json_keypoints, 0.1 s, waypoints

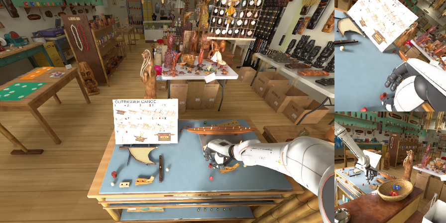R 502 120 69, 1 0 -100, 73 69 1, 29, tips 21 41 177, 34 92 178, 9 92 178, -14 57 94, -30 55 85. Base. Camera 20 190 758, 72 30 -62, 38 -92 0
{"arm": {"points": [501.8, 119.4, 188.5, 484.6, 102.8, 68.4, 520.3, 136.6, 68.7], "thumb": [21.5, 41.2, 176.7], "index": [34.2, 91.6, 177.8], "middle": [9.1, 91.9, 177.5], "ring": [-14.0, 57.2, 94.0], "little": [-30.3, 55.4, 84.5]}, "base": [0.0, 0.0, 0.000]}

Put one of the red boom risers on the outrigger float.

{"arm": {"points": [501.5, 118.6, 180.0, 484.5, 102.3, 59.8, 519.9, 135.7, 60.2], "thumb": [21.6, 41.1, 176.4], "index": [33.5, 91.5, 177.8], "ring": [-14.1, 57.2, 94.2], "little": [-29.4, 55.5, 84.2]}, "base": [-0.2, -0.1, 0.000]}
